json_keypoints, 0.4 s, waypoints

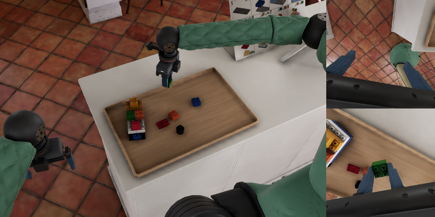R 738 126 127, 0 0 -100, 78 -63 0, 30. L 405 560 230, 0 0 -100, 0 -100 0, 110. Base. Camera -48 360 1033, 58 -16 -80, -26 -97 1
{"right": {"points": [738.2, 126.0, 247.1, 718.3, 142.3, 127.2, 757.6, 110.7, 127.1]}, "left": {"points": [405.6, 559.9, 350.1, 405.4, 494.8, 230.2, 405.3, 624.8, 230.0]}, "base": [0.0, 0.0, 0.000]}

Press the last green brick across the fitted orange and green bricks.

{"right": {"points": [675.4, 238.7, 249.3, 655.9, 246.0, 129.4, 693.8, 232.0, 129.2]}, "left": {"points": [405.8, 559.8, 350.2, 405.5, 494.6, 230.3, 405.4, 624.6, 230.1]}}
